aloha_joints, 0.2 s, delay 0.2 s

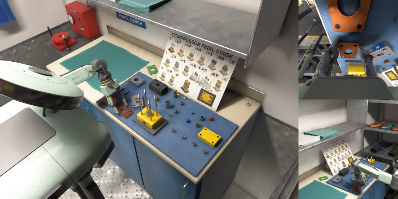R joints -107 105 79 119 -133 -88 -101, 508 181 37, -3 -42 -91, 100 -5 -1, 58. Torso joints 617. Base. Camera 16 -549 912, 50 51 -70, 65 -75 -9
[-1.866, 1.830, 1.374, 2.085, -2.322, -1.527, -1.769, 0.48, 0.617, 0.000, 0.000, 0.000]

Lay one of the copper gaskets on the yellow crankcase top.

[-1.875, 1.851, 1.317, 2.083, -2.364, -1.555, -1.784, 0.40, 0.617, 0.000, 0.000, 0.000]
